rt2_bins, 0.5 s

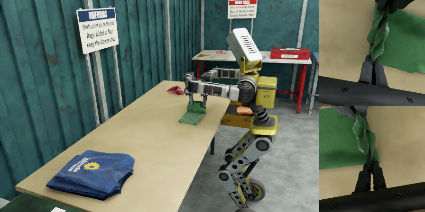R 350 -43 904, 8 4 -100, 1 -100 -4, 7. L 450 -42 903, -8 2 -100, -1 100 2, 4. Base. Camera -102 1711 1620, 40 -84 -37, -91 -41 -5

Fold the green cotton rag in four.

0 127 163 137 133 128 128 244 126 163 137 126 127 128 242 128 128 128
